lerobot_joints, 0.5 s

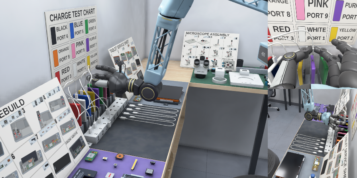R joints -17 66 -13 106 29 -79 98, 908 -20 206, 96 -29 5, -29 -96 -3, 0, tips 0 -10 174, 30 71 179, 0 13 177, -30 69 178. Torso joints 593. Base. Camera 640 1054 574, 7 -93 -36, -100 -8 1
{"j1.pos": -17.0, "j2.pos": 66.3, "j3.pos": -13.2, "j4.pos": 105.9, "j5.pos": 28.7, "j6.pos": -79.5, "j7.pos": 98.4, "grip.pos": 0, "thumb_x.pos": 0.0, "thumb_y.pos": -10.4, "thumb_z.pos": 173.8, "index_x.pos": 30.3, "index_y.pos": 71.1, "index_z.pos": 178.6, "middle_x.pos": 0.0, "middle_y.pos": 12.6, "middle_z.pos": 176.5, "ring_x.pos": -30.3, "ring_y.pos": 68.6, "ring_z.pos": 177.8, "t1.pos": 592.5, "forward.pos": 0.0, "left.pos": 0.0, "turn_left.pos": 0.0}

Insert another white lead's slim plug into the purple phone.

{"j1.pos": -15.0, "j2.pos": 66.9, "j3.pos": -14.6, "j4.pos": 107.0, "j5.pos": 18.4, "j6.pos": -79.3, "j7.pos": 103.5, "grip.pos": 0, "thumb_x.pos": 0.0, "thumb_y.pos": 10.3, "thumb_z.pos": 163.0, "index_x.pos": 30.3, "index_y.pos": 71.3, "index_z.pos": 178.6, "middle_x.pos": 0.0, "middle_y.pos": -21.4, "middle_z.pos": 156.6, "ring_x.pos": -30.3, "ring_y.pos": 69.2, "ring_z.pos": 178.2, "t1.pos": 592.6, "forward.pos": 0.0, "left.pos": 0.0, "turn_left.pos": 0.0}
